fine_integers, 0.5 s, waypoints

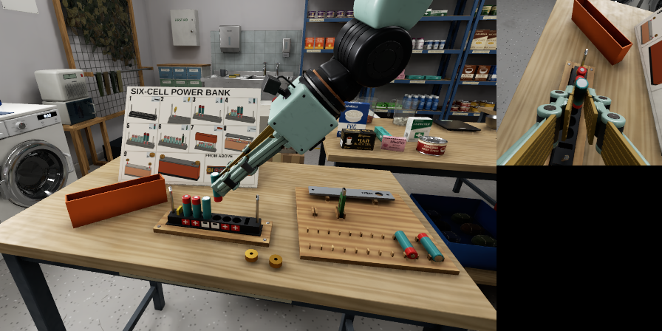R 686 -577 122, 69 -1 -72, 7 -99 8, 16. Base. Camera 552 -119 363, 17 -90 -40, -98 -19 1
68578,-57746,12248,28698,1430,11459,1630,0,0,0

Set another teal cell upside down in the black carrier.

68728,-57708,8610,28806,13,12615,0,-13,-6,-1
